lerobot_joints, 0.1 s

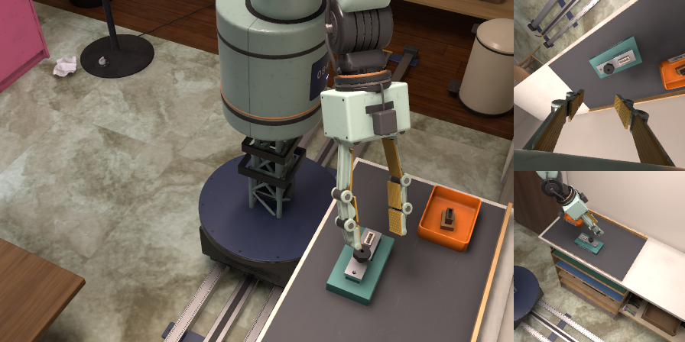R joints 53 33 140 -3 -25 167, 440 -533 184, 34 -42 -84, 62 77 -13, 80. Torso joints 160. Base. Camera 546 -1182 976, -31 62 -72, 90 44 -1
{"j1.pos": 53.1, "j2.pos": 32.6, "j3.pos": 140.3, "j4.pos": -3.1, "j5.pos": -25.4, "j6.pos": 166.6, "grip.pos": 45, "t1.pos": 159.7, "forward.pos": 0.0, "left.pos": 0.0, "turn_left.pos": 0.0}

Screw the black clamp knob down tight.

{"j1.pos": 53.4, "j2.pos": 32.8, "j3.pos": 141.9, "j4.pos": -3.6, "j5.pos": -30.4, "j6.pos": 166.9, "grip.pos": 45, "t1.pos": 159.7, "forward.pos": 0.0, "left.pos": 0.1, "turn_left.pos": 0.0}
